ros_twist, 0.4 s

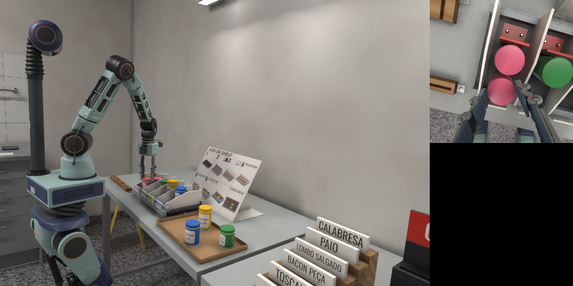R 401 26 968, 0 0 -100, 31 -95 0, 51. Base. Camera -477 -1231 1382, 74 66 -14, 67 -74 5

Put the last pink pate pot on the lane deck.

twist: {linear: {x: 0.001, y: 0.000, z: -0.011}, angular: {x: 0.00, y: 0.00, z: 0.00}}
gripper: {position: 0.067}
cmd_vel: {linear: {x: 0.000, y: 0.000}, angular: {z: 0.000}}
